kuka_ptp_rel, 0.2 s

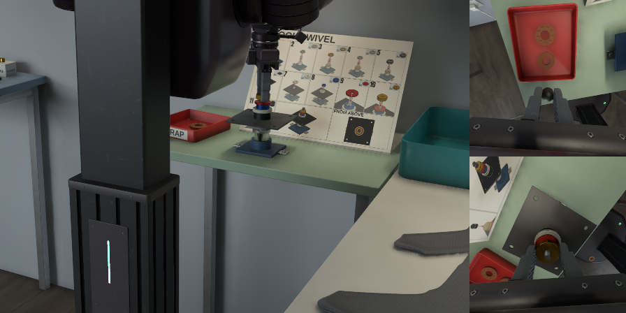R joints 106 12 -113 88 -71 16 42, 494 -21 145, 0 0 -100, -83 -55 0, 35. L joints 111 42 -117 100 -75 12 -52, 495 214 156, 0 0 -100, -32 -95 0, 17. Torso joints 735. Base. Camera -1122 -642 560, 87 37 -32, 40 -92 3

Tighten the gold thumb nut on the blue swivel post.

R: PTP_REL {A1 -0.35, A2 0.13, A3 0.57, A4 -0.06, A5 -0.57, A6 -0.45, A7 23.83}
R: GRIP(24.2)
L: PTP_REL {A1 -0.05, A2 -0.01, A3 -0.02, A4 0.02, A5 0.05, A6 -0.06, A7 0.03}
L: GRIP(0.0)
